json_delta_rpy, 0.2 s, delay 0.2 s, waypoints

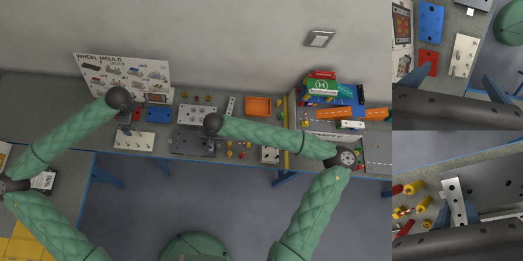R 670 -79 74, 0 0 -100, 10 100 0, 28. L 716 270 201, 0 0 -100, -99 10 0, 110. Base. Camera 280 -7 1248, 35 0 -94, 0 -100 0

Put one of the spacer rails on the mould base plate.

{"right": {"position": {"x": 0.1, "y": -3.0, "z": -4.1}, "grip": 0.00}, "left": {"position": {"x": 0.1, "y": 0.5, "z": -0.4}, "rotation": {"roll": 0.1, "pitch": 0.0, "yaw": 0.0}}, "base": {"forward": -0.1, "left": 0.1, "turn_left": 0.0}}
